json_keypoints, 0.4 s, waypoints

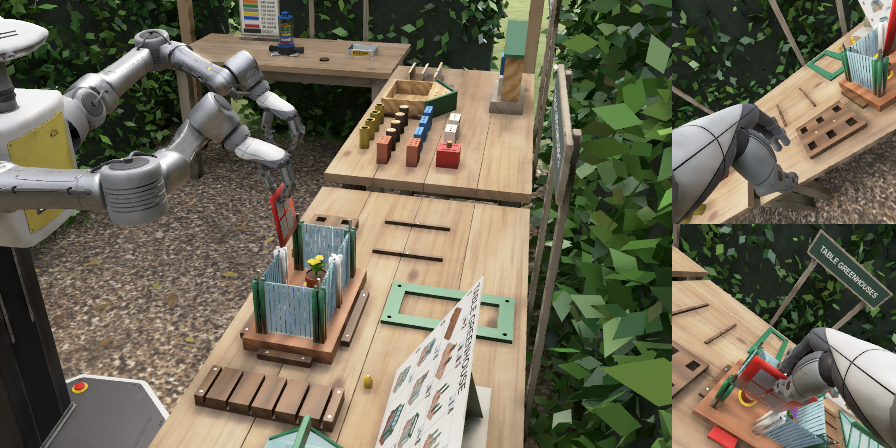R 642 72 271, 15 0 -99, 99 -7 15, 0, tips 17 42 135, 26 58 136, 6 58 135, -11 57 131. L 560 441 240, 1 -1 -100, -100 9 -1, 42, tips 14 -22 134, 25 -80 135, 6 -80 135, -11 -80 132. Base. Camera 976 -1226 926, -14 86 -48, 99 15 -1
{"right": {"points": [624.0, 71.2, 389.7, 631.9, 72.4, 269.5, 651.7, 71.1, 272.5], "thumb": [17.1, 42.5, 134.9], "index": [25.8, 57.8, 135.7], "middle": [6.0, 58.3, 135.0], "ring": [-11.1, 57.5, 131.0]}, "left": {"points": [559.2, 441.5, 359.8, 529.1, 443.4, 239.6, 590.8, 437.7, 240.0], "thumb": [13.8, -21.5, 133.9], "index": [24.5, -79.8, 135.2], "middle": [6.1, -79.6, 135.5], "ring": [-11.1, -80.1, 131.8]}, "base": [0.0, 0.0, 0.000]}

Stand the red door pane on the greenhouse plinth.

{"right": {"points": [653.4, 66.4, 383.5, 648.3, 69.4, 263.3, 668.2, 68.0, 264.1], "thumb": [18.2, 57.7, 129.3], "index": [23.5, 49.1, 132.4], "middle": [5.8, 55.1, 133.2], "ring": [-10.8, 54.9, 130.5]}, "left": {"points": [559.3, 440.8, 360.1, 529.0, 442.7, 239.9, 590.8, 437.0, 240.3], "thumb": [13.7, -21.6, 133.8], "index": [25.5, -79.1, 135.2], "middle": [7.1, -79.8, 135.4]}, "base": [-0.1, 0.0, 0.000]}
